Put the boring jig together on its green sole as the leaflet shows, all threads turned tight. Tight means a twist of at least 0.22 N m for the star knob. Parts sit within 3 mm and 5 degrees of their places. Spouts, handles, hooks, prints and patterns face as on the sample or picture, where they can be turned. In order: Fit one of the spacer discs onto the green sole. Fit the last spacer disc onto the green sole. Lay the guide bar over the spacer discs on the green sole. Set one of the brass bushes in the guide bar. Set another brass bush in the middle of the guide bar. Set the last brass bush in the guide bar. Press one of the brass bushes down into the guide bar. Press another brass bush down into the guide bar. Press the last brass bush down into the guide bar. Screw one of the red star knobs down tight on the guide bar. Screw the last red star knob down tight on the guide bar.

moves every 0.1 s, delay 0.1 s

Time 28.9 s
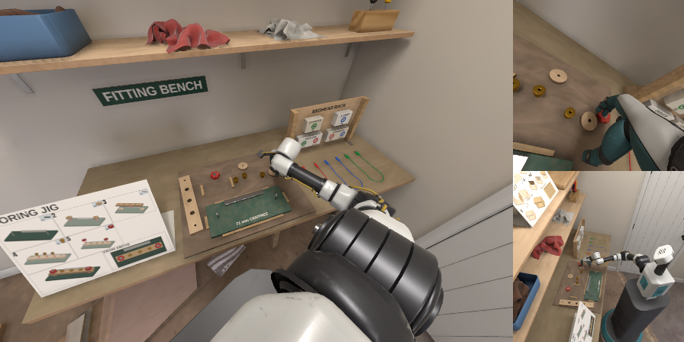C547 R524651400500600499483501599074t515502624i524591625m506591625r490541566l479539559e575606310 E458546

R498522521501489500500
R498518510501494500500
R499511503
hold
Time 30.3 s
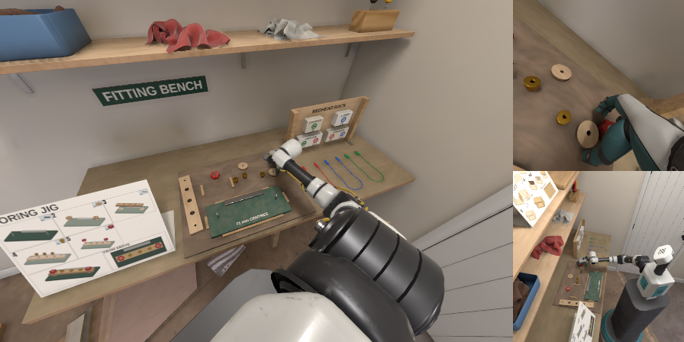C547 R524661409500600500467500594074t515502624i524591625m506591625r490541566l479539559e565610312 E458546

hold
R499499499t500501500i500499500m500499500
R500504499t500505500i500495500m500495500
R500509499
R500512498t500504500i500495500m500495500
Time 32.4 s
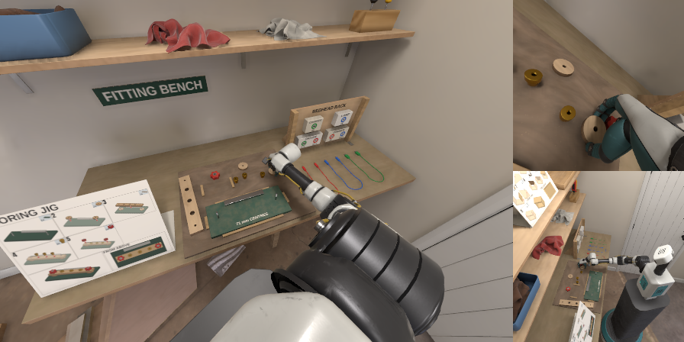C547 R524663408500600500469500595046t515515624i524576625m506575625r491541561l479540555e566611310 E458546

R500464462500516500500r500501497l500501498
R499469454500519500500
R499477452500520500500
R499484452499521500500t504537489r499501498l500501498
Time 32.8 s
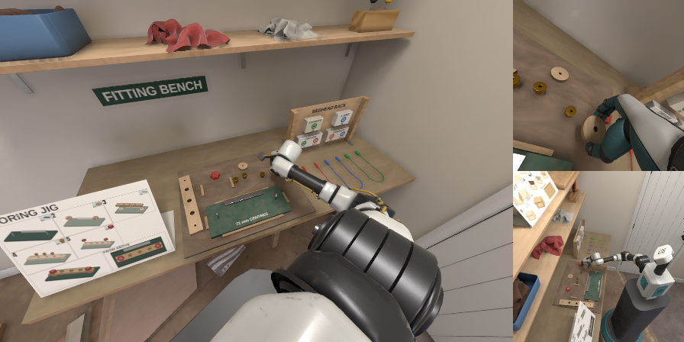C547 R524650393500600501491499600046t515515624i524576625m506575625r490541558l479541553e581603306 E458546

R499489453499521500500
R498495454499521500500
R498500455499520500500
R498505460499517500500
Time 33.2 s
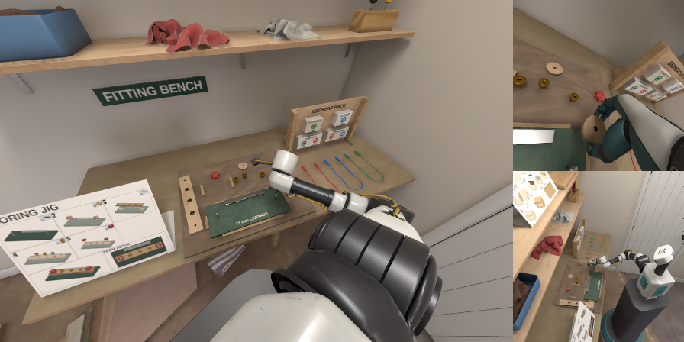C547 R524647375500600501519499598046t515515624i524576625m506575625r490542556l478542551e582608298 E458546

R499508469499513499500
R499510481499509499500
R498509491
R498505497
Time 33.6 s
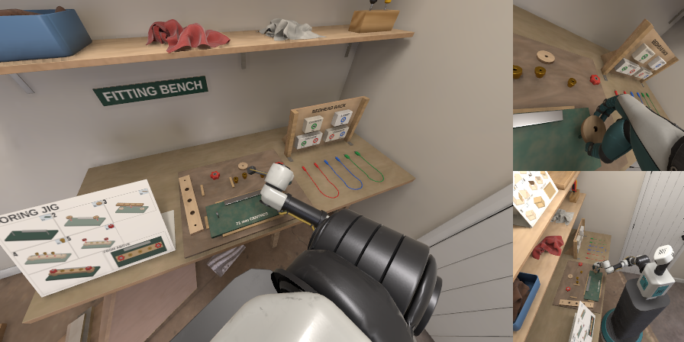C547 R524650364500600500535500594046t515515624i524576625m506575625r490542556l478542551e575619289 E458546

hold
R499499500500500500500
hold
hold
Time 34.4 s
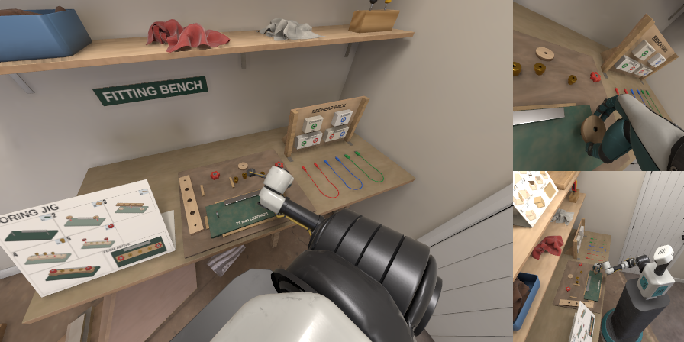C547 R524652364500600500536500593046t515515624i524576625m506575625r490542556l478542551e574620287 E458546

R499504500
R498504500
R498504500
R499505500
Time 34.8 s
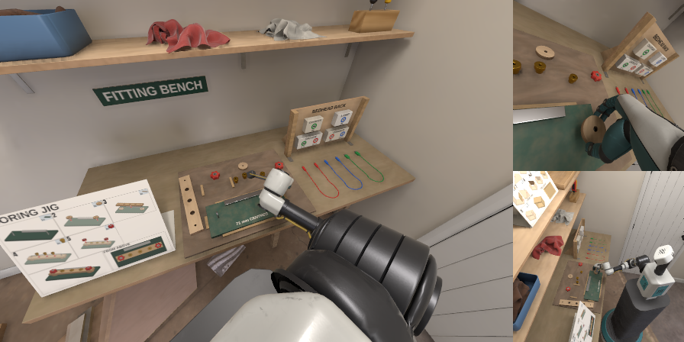C547 R524654364500600501536500593046t515515624i524576625m506575625r490542556l478542551e573621286 E458546

R499505500
R499505499
R498505499
R499505500
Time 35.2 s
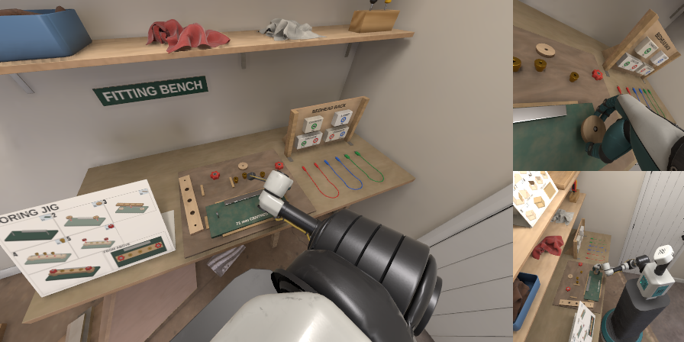C547 R524657364500600500536500593046t515515624i524576625m506575625r490542556l478542551e572622284 E458546

R499505500
R499505500
R499505499
R498505499
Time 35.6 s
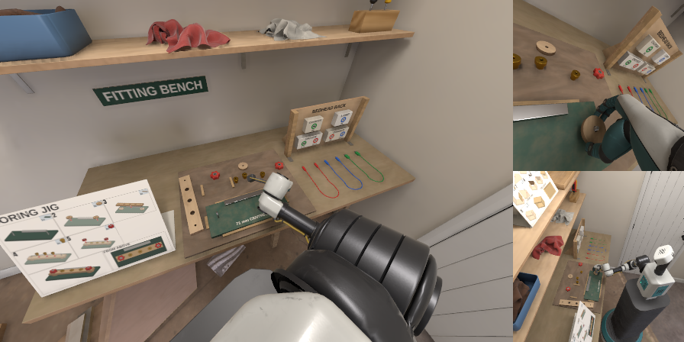C547 R524659364500600501536500593046t515515624i524576625m506575625r490542556l478542551e571623283 E458546

R499505500
R499505500
R499505500
R498505499
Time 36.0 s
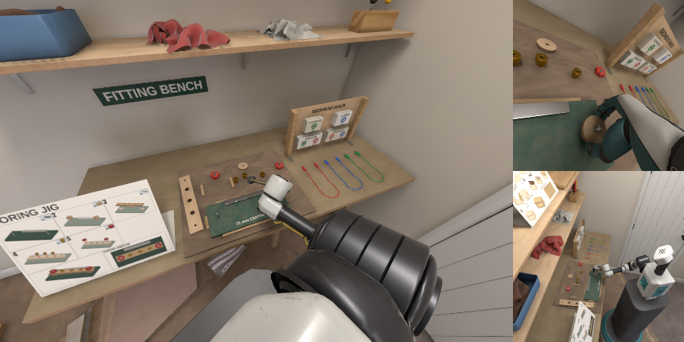C547 R524661364500600501536499593046t515515624i524576625m506575625r490542556l478542551e570624282 E458546

R498505500
R499505500
R499504500
R499503499
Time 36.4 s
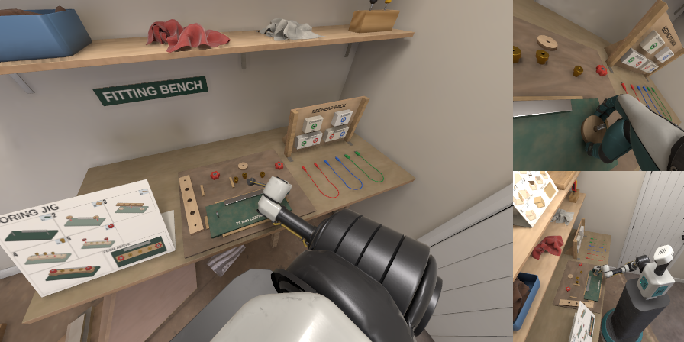C547 R524664364500600500536500593046t515515624i524576625m506575625r490542556l478542551e569625280 E458546

R499502499
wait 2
Rt501519497i499490499m500491498
R499500500t500499500i500499500m500499500
R499499500t500498500i500502500m500502500
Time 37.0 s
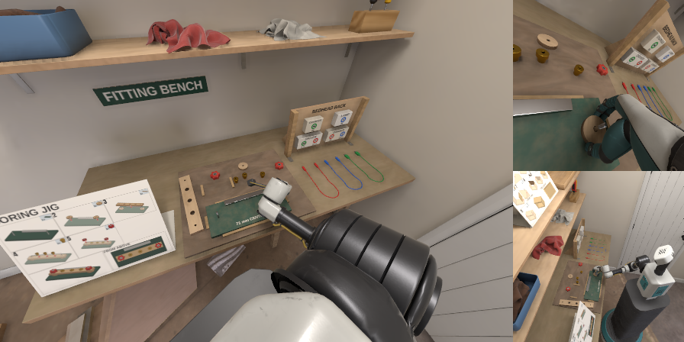C547 R524665364500600501536499593047t515515624i524577625m506576625r490542556l478542551e569625280 E458546

R499498500t500497500i500504500m500504500
R498493501500499500500t500492500i500511500m500511500r500499502l500499501
R495487504500498500500t500486500i500515500m500516500r500499506l501497503
R489482512500495500500t500491500i500510500m500511500r500500505l501498505
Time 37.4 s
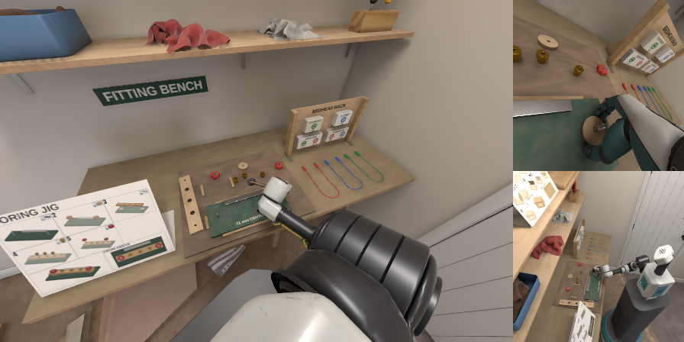C547 R524664364500600500535500594062t515508625i524585626m506584625r490541557l478541552e569625281 E458546

R483480522499491500500r500500503
R475481532500487500500t500501500r500500502l500500502
R470484540500484500500r500500502l500501503
R467489543500483500500r500500502l500500504
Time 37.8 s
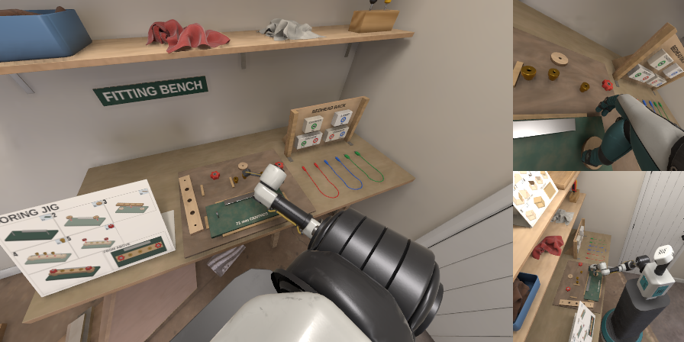C547 R515656376500600500519500598075t515502625i524592626m506592625r490541563l478539556e562624292 E458546

R466492545500482500500r500500502l500500502
R466495544501482500500r500500502l501500501
R466497544501482500500l501500501
R467499543501483500500r500499501
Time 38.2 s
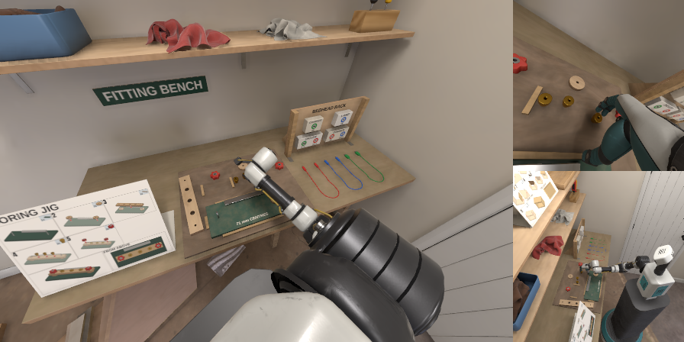C547 R502654394500600499494501600075t515502625i524592626m506592625r490541565l479539559e546624304 E458546

R467501543501483500500r500499501
R467504544501482501500
R467506543501482501500
R472508536501485500500
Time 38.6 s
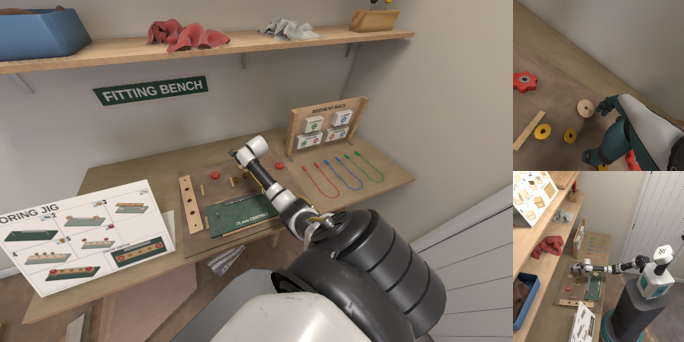C547 R489656412500600499470500595075t515502625i524592626m506592625r490540566l479539560e529617316 E458546

R477510528501488500500
R486510518501492500500
R492509509
R497506502501498500500
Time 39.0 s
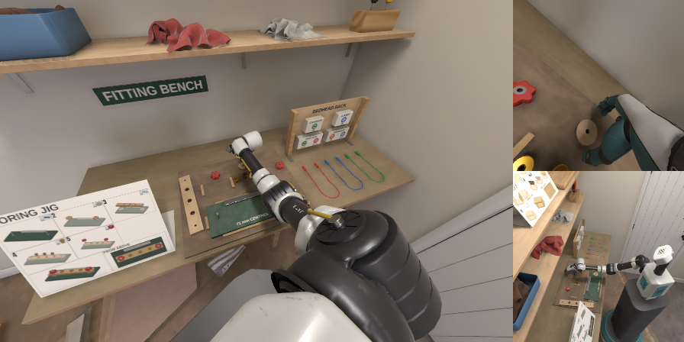C547 R483660421500600500459500591075t515502625i524592626m506592625r490540566l479539560e518609323 E458546

hold
hold
hold
hold
hold
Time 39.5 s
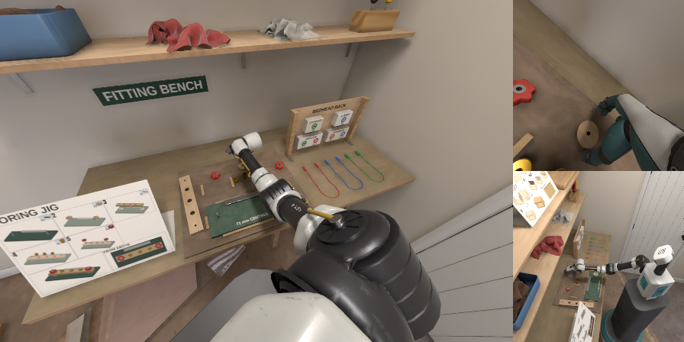C547 R482661421500600500458500591075t515502625i524592626m506592625r490540566l479539560e518609323 E458546

R501498498
hold
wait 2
R501503498t500504500i499496500m500495500
R501509498500501500500
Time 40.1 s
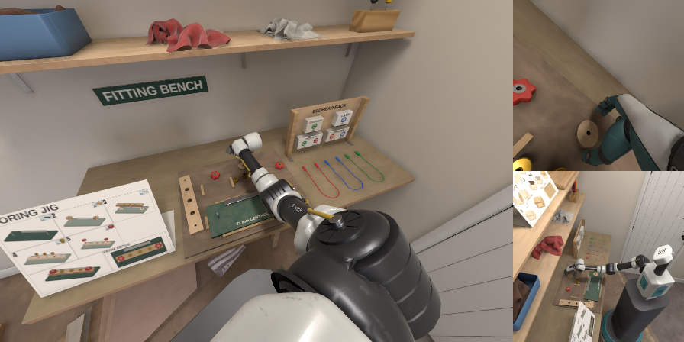C547 R482661421500600500458500591075t515502625i524592626m506592625r490540566l479539560e518609323 E458546

R501512497t500504500i500496500m500495500
R500512498t500504500i500496500m500495500
R500510498t500504500i500496500m500495500
R499507498500500500500i500496500m500495500
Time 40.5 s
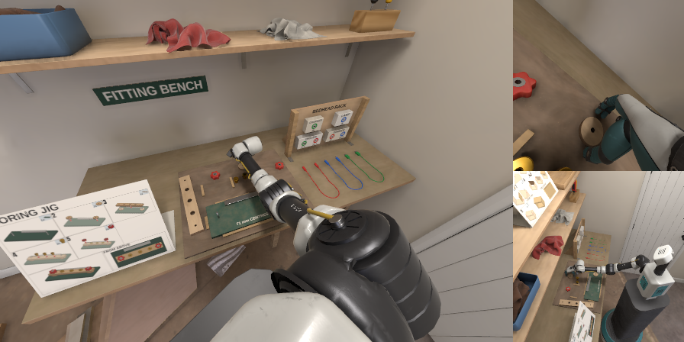C547 R483667421500600500458500591062t515508625i524585626m506584625r490540566l479539560e517609323 E458546

Rt500504500i500496500m500495500
R500499499t500504500i500496500m500495500
Rt500504500i500495500m500495500
Rt500504500i500495500m500495500
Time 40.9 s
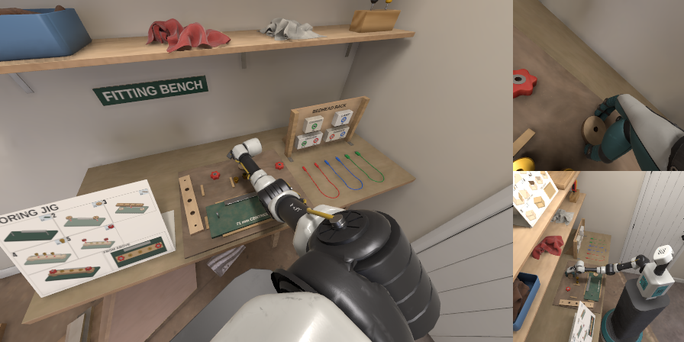C547 R483669421500600500458500591052t515512625i524580626m506578626r490540566l479539560e516608323 E458546

R500498498t500499500i500495500m500499500
Ri500494500
Rt499502500i500499500m500498500
R500497498t500517498i499495499m500492498r500500499l500500498
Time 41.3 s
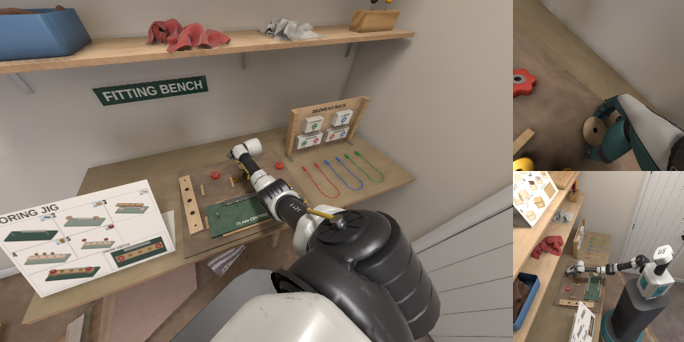C547 R483669421500600500458500591051t515510625i524576626m506576626r490540566l479539560e516608323 E458546

R500493498t502531494i499489497m500486496r500500497l500500497
R500488496500499500500t503538490i498483496m500482494
R498480491500497500500t503536491r500500497l501500497
R496473482500494500500t503537490i498481496m499480493r500500497
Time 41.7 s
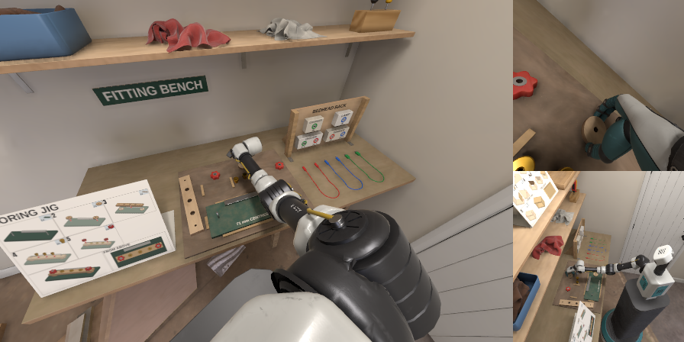C547 R482665420500600500457500590046t515514624i524576625m506576625r490540563l479539557e518610322 E458546

R492469469500489500500l501501498
R489470458500484500500r500500497l500501498
R487474451500481500500
R486479448499480500500r500501497l500500498
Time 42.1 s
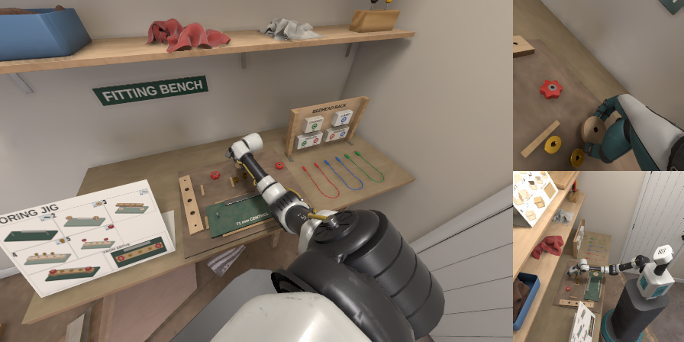C547 R478654405500600501441500580046t515514625i524575625m506575625r490540559l479540554e527618315 E458546

R485483447499479500500
R485486448499479500500r500501498l500501498
R485489448499480500500
R485491448499480501500
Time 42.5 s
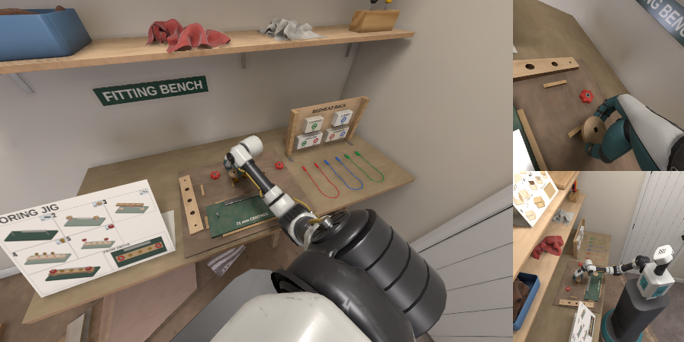C547 R473649388500600501423500564046t515514625i524575625m506575625r490541557l478541552e532622309 E458546

R485493447499480501500r500501499l500501499
R485494447499479500500
R485496447499479500500
R485498448500480500500r499502499
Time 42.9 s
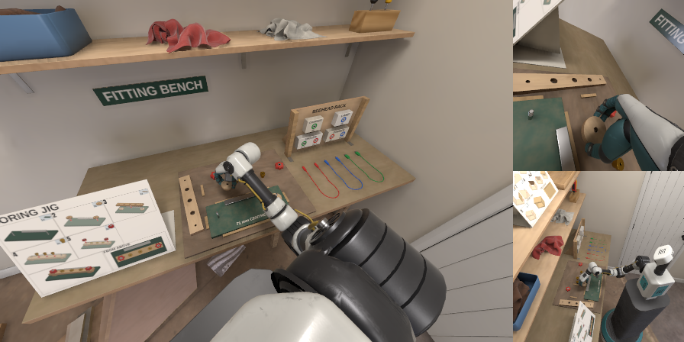C547 R467646365500600500407500537046t515514625i524575625m506575625r490542556l478542551e534628299 E458546

R485501448500480500500
R485503450499480500500
R488505458499483500500
R490507467499487500500
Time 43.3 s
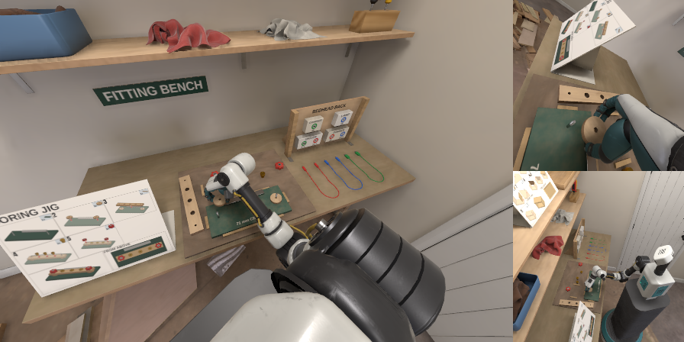C547 R462648346500600500401500511046t515514625i524575625m506575625r490543555l478542551e529633288 E458546

R494508479500492500500
R496507489
R499504496499499500500
hold
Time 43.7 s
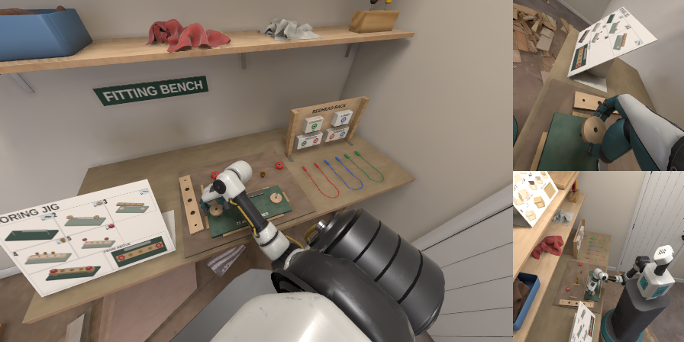C547 R460651341500600500400500504046t515514625i524575625m506575625r490543555l478542551e526634283 E458546

hold
hold
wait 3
R498499500
hold
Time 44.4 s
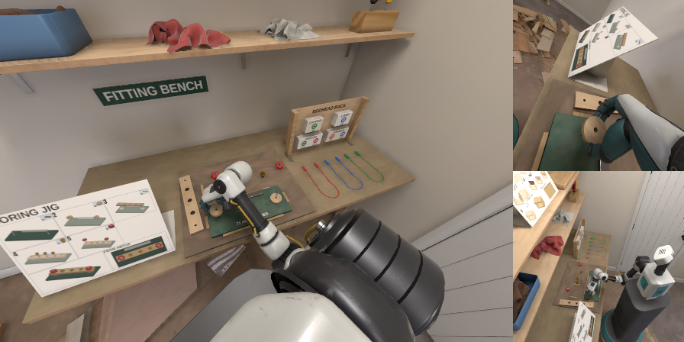C547 R460651341500600499400500504046t515514625i524575625m506575625r490543555l478542551e526634284 E458546

hold
hold
R500499498501500500500
R500500498
R501502497501500500500
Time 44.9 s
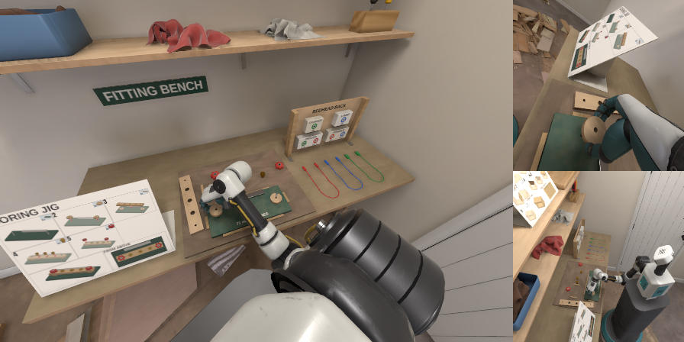C547 R460651341500600500400500504046t515514625i524575625m506575625r490543555l478542551e526634283 E458546

R500503498
R500503499
R499503499
R500504499
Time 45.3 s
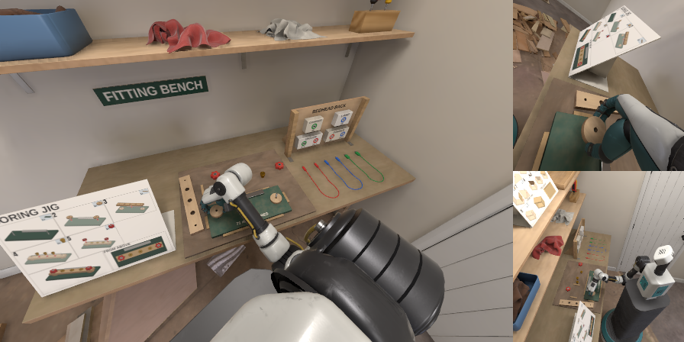C547 R460653340500600500400500504046t515514625i524575625m506575625r490543555l478542551e527634282 E458546

R500505499
R500506499
R500506499
R500505499
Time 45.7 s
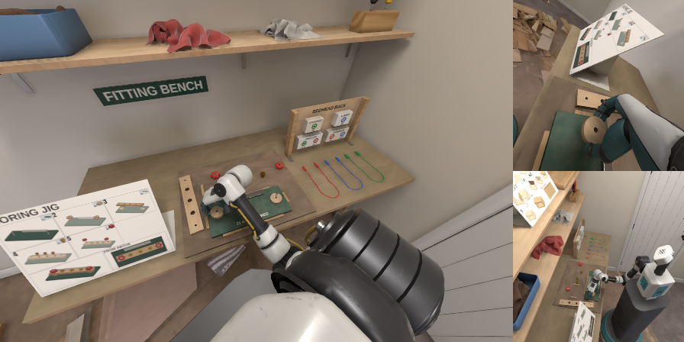C547 R460655340500600500400500504046t515514625i524575625m505575625r490543555l478542551e527634281 E458546

R500505499
R499505499
R499505499
R500505499
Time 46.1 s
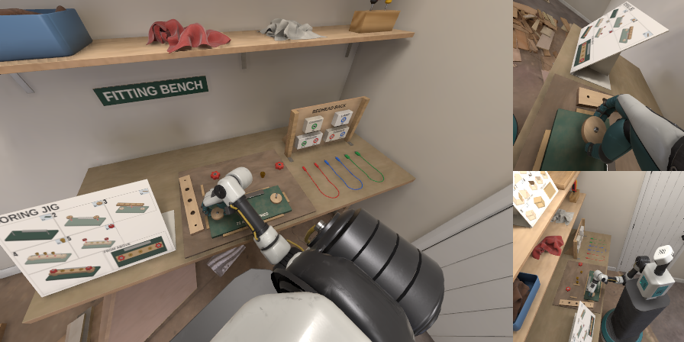C547 R460658340500600500400500504046t515514625i524575625m505575625r490543555l478542551e527635281 E458546

R500505499
R500505499
R499505499
R499505499
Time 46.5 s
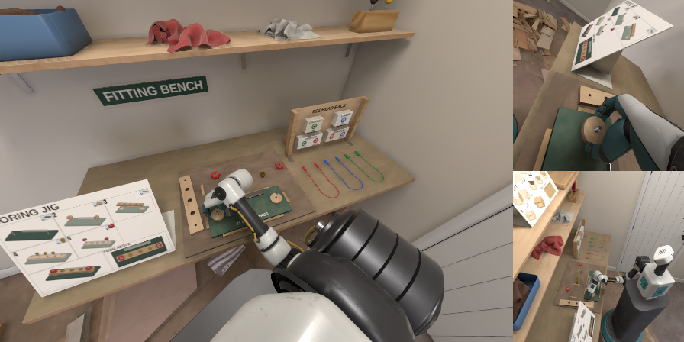C547 R460660340500600500400500504046t515514625i524575625m505575625r490543555l478542551e528635280 E458546

R500504499
R500504499
R500505499
R499505499
